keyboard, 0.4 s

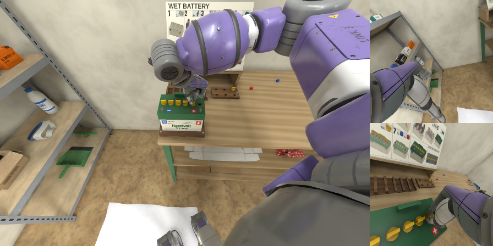R 31 346 368, 1 100 0, 78 -1 63, 0, tips 11 36 124, 17 54 126, 7 45 63, -10 43 56. L -479 271 -16, 0 100 0, 46 0 -89, 96, tips 15 12 123, 21 -106 124, 4 -106 125, -13 -107 122. Base. Head -27 53. Camera 1366, 0 80 60, 100 0 0

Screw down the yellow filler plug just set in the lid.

R> r8 q13 z2 thumb -7 -11 3 index -1 10 2
